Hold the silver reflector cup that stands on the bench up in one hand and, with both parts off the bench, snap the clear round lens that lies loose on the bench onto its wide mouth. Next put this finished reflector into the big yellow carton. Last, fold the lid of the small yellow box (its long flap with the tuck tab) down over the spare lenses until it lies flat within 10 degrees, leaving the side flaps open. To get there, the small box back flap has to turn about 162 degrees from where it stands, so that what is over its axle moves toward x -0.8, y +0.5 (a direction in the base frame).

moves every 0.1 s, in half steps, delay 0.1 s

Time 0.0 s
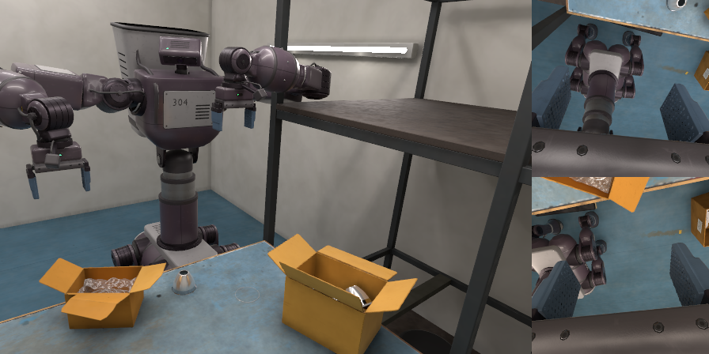C519 R384582444499600501420500440094e308523484 L478548500500600500419500441094e542518557

hold
L508496498503498499500
L522488494505494499500e501484505
L536480491505490499500e503464514
L544476489507486500500e504458516
L555470486508484498500e504466516
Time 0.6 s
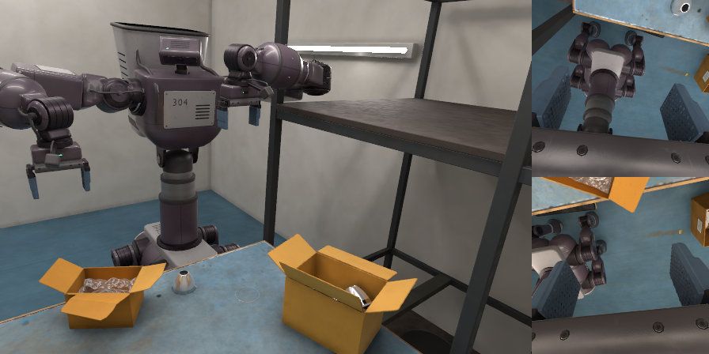C519 R384582444499600501420500440094e308523484 L483546498500600503422502437094e543514559

L564466482508484498500e503460518
L578458479504484498500e505454524
L589452476501482498500e509462528
L598446472492484498500
L603446468485488498500
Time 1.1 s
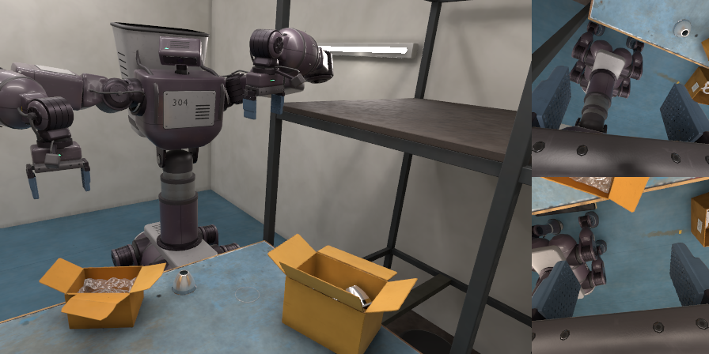C519 R384582444499600501420500440094e308523484 L502535493501600507432506427094e544504564

L604446467475494495500
L604448467468500495500
L600450473462504489500
L596456483464506483500
L592462494465504477500
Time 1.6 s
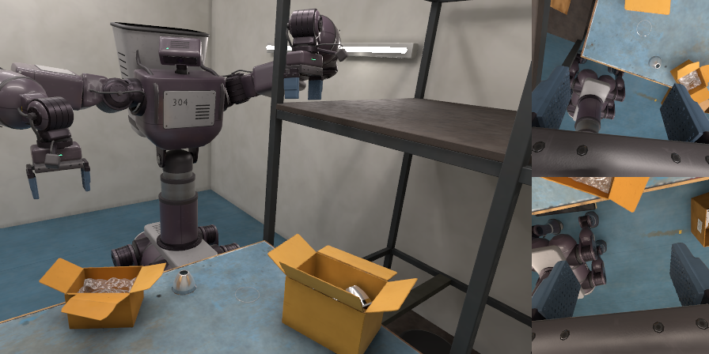C519 R384582444499600501420500440094e308523484 L527522485506598482434491426094e549501572

L587466503468504472500
L584470511470502468500
L579474517474500466500
L577476520476498467500
L573478522477498465500
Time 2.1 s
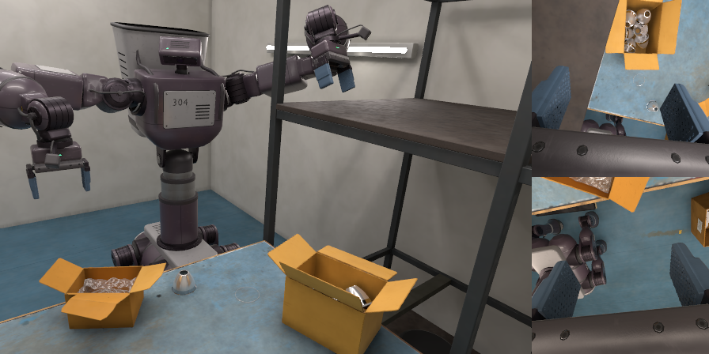C519 R384582444499600501420500440094e308523484 L549514487529586458430489430094e555500586

L571480526478496463500
L566482530479494464500
L556484527482492468500
L545488522485494475500
L528494515490496482500
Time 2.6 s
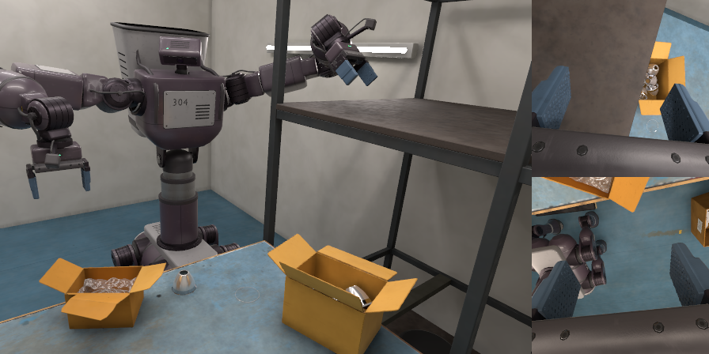C519 R384582444499600501420500440094e308523484 L565510493554565446431497428094e559500600

hold
L502500501
hold
hold
L509502528503496499500
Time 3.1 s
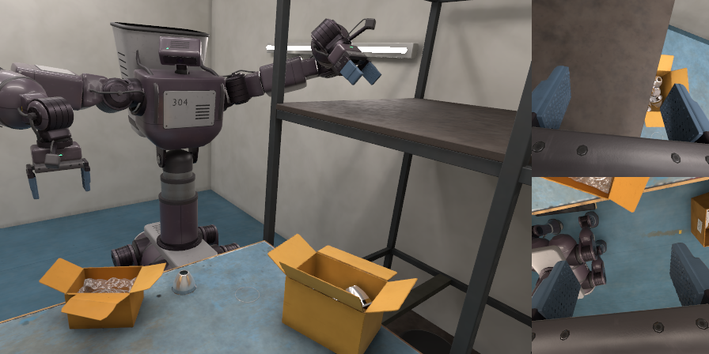C519 R384582444499600501420500440094e308523484 L568509495558560444431498427094e560501603

L517504561505494499500
L524504596507492497500
L527504611509492496500
L527506619511490497500
L526504620512490496500
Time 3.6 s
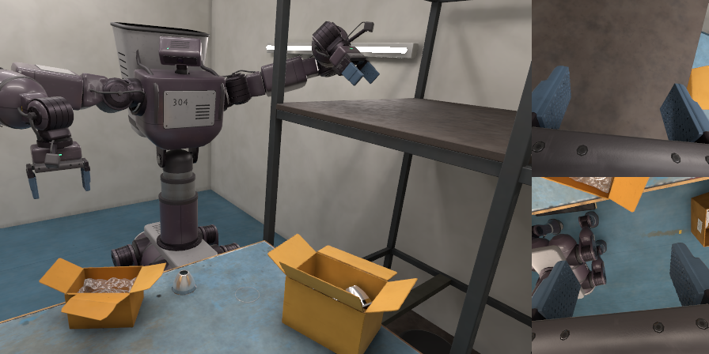C519 R384582444499600501420500440094e308523484 L573510514562561451436504423094e561501617

L526502620512490496500
L525500622513488494500
L523500621515488495500
L520498622516488493500
L518496622516488493500
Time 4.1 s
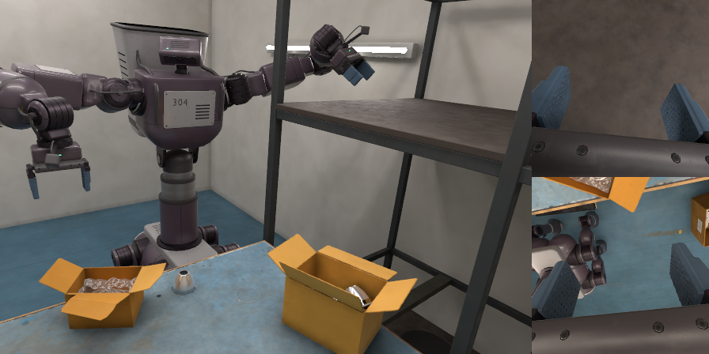C519 R384582444499600501420500440094e308523484 L579510544569563464444515419094e558500643

L515494623519488492500
L513492622520488491500
L513490622520486491500
L512490624521486492500
L511492626523486493500
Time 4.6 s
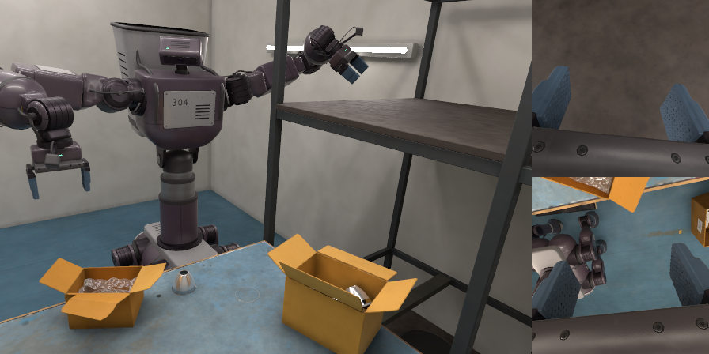C519 R384582444499600501420500440094e308523484 L583509575577561481454532417094e548501666

L510496624526484495500
L510498624530482497500e449512563
L511502623531480502500
L509506622532478505500
L507510614533476511500
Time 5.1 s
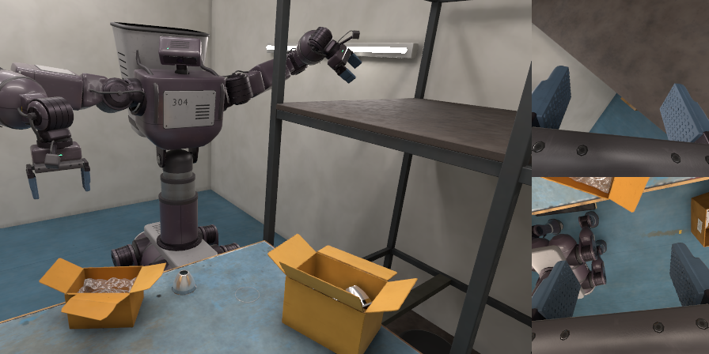C519 R384582444499600501420500440094e308523484 L586508607579560507467553422094e534503684

L505510605532476512500
L505514594529478517500
L503518588528478519500e464474513
L501526584529478522500e460460509
L499536583528478524500e457452505
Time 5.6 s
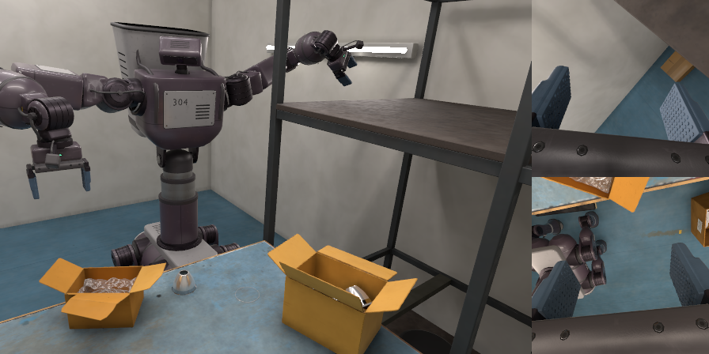C519 R384582444499600501420500440094e308523484 L588512632567564538473569432094e524501692

L497558580523480523500
L496578577520484521500
L493598563516492516500
L490606548510498511500e479494508
L487612530504504505500e487500506
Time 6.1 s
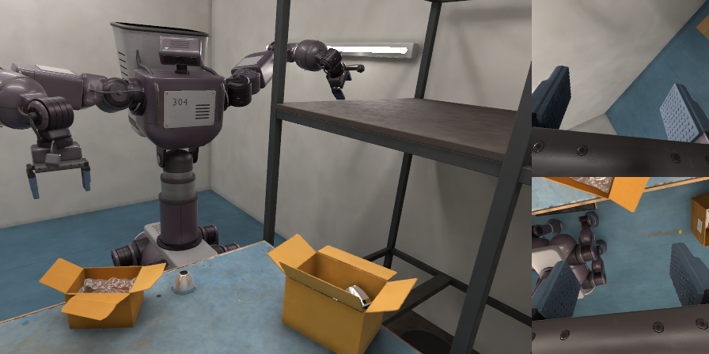C519 R384582444499600501420500440094e308523484 L587530650549565558469575442094e514493694

L487616518499506502500e493502503
L486618508496510500500e501500498
L487618499493512496500e512502496
L484618495496512495500e526504488
L482618491499512497500e543510479
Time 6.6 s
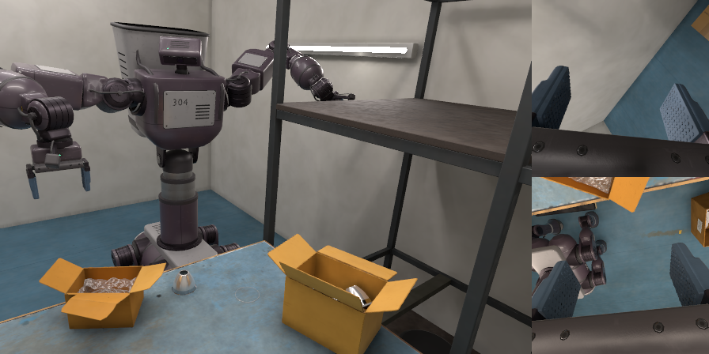C519 R384582444499600501420500440094e308523484 L584560653554565553465575443094e514493694

L481616489504510498500e560516470
R504500500 L480614486507508500500e577524460
R526502506499500502500 L477614484513508501500e592536448
R551506512498498503500 L475614480518506501500e603552433
R572510515497498505500 L475612476522504502500
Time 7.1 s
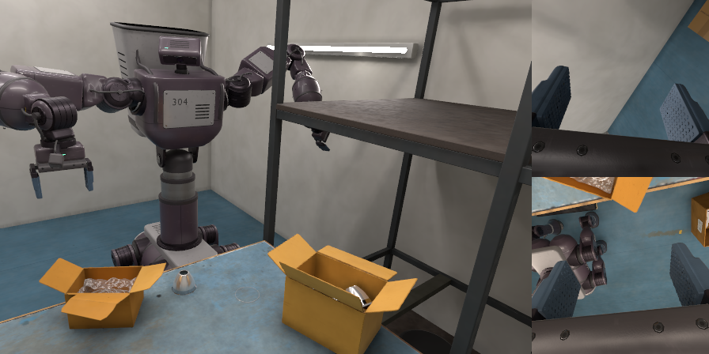C519 R387582445499600500420499440094e309525483 L578589650559561553462579452094e530498685

R581510516496498507500 L474610473525504501500
R585508521496498507500 L473606472530504501500
R585508521496498507500 L469604470531504502500e589606397
R576508517497498505500 L474586470530502504500e568594401
R562508514497498505500 L480564474524502503500e544578422
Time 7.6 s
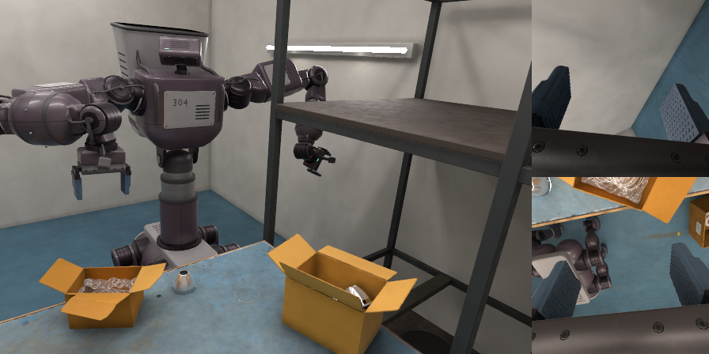C519 R407584449493600497421492439094e324544471 L571616643560547564460588473094e555520663

R534504509 L488534486515502502500e522544459
hold
R500500500 L500500500
hold
hold
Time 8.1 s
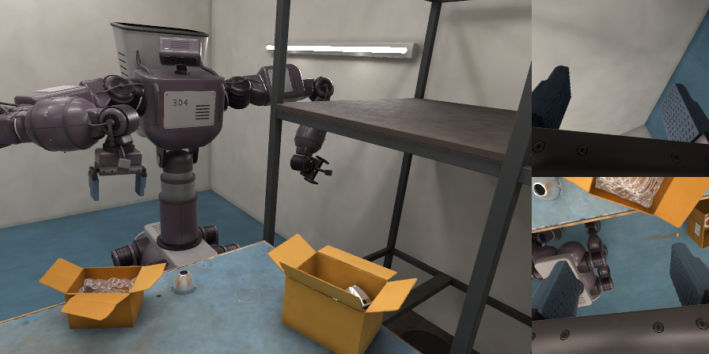C519 R413585450491600496422490439094e333549466 L569622641560542568459589482094e561530653

R500506500 L502506501
R500518500502500501500e502516497 L499516502e501516503
R500536500e502532492 L499530502502500501500e502534504
R503552499503500502500e501544487 L499544502e505548503
R502560497e499548486 L501554498502500501500e509554496
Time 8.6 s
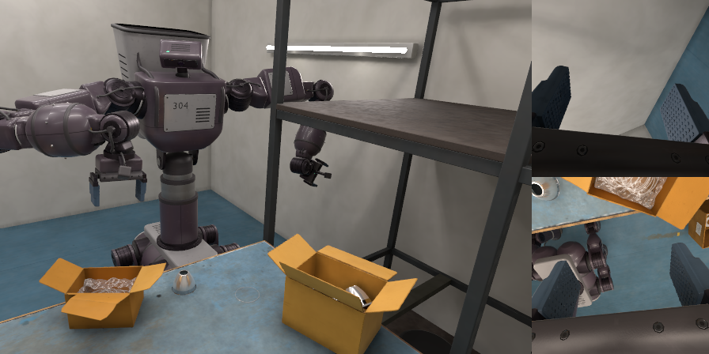C519 R413590451491599497422491438094e333552466 L569627641560542568458589482094e561534653

R501562498502500501500e499548486 L500558500502500501500e511558493
R498556499e497542486 L499552502e512552491
R500548500e498536485 L499546502e512544491
R500548500e498536485 L500546500500500500500e513544489
R500544500e499530483 L500544500e514540488
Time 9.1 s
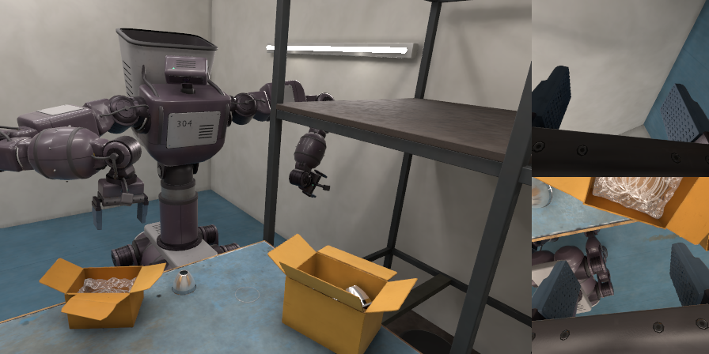C519 R414605450490599498422491438094e332564462 L569640641560541569457589483094e564547651

R500544500e499526483 L500544500e514540485
R500544500e499522483 L500544500e515540483
R500544500e498520485 L500544500e516540481
R500540500e498512485 L500542500e516536481
R499536502e497502486 L501540498498500499500e516534481
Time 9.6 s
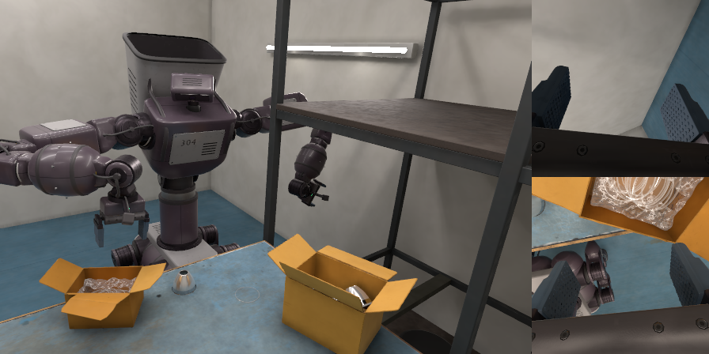C519 R414616450490599498422491438094e332570458 L569652641559541569457589483094e568558647

R499530502498500499500e497486489 L502534497e515530479
R500516500497500498500e500470493 L502524497497500498500e514518480
R500500500497500498500e498466499 L504508498e506506490
R499496502e502480501
Re496494502
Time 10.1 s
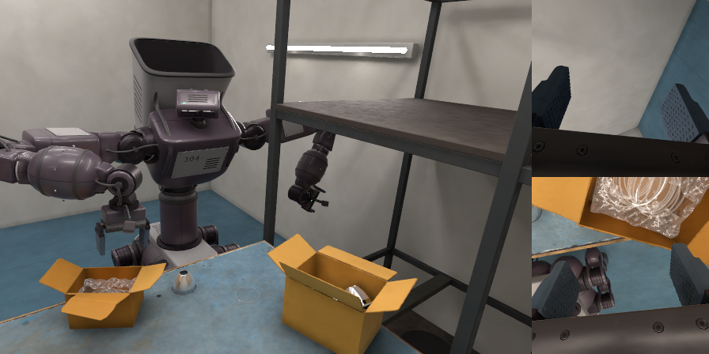C519 R414620450491600496422490438094e332566456 L570658641560542568458589481094e571564642

L496504502500500500500
R501506498
hold
R511492504500502500500e509534489
R537486508501506498500e534574471 L500500500
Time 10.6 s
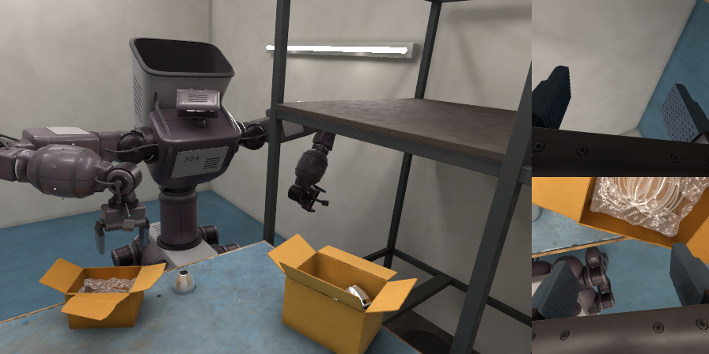C519 R413620451491600496422490439094e331565456 L569658641560542568459589481094e571563642

R564478510501508498500e564594452
R580468515501510498500
R588466520501512498500
R597464521501514498500
R601466523501516498500e628530453
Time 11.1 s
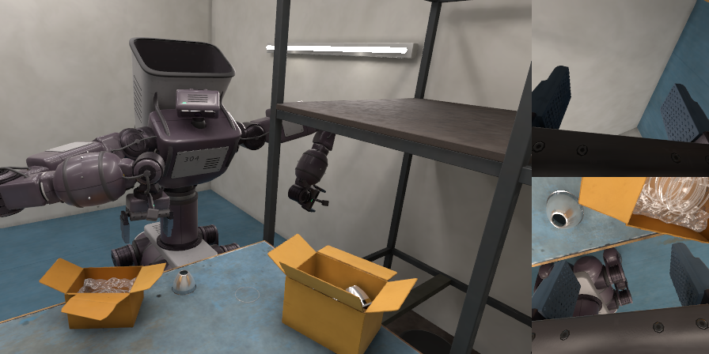C519 R431613454492600497417492445094e348584445 L569658641560542568459589481094e571563642

R606466526499518497500e623490457
R606470529499522497500e615460464
R603482531500524496500e605450472
R596494530501528494500e591450480
R574510528501528494500e567462489
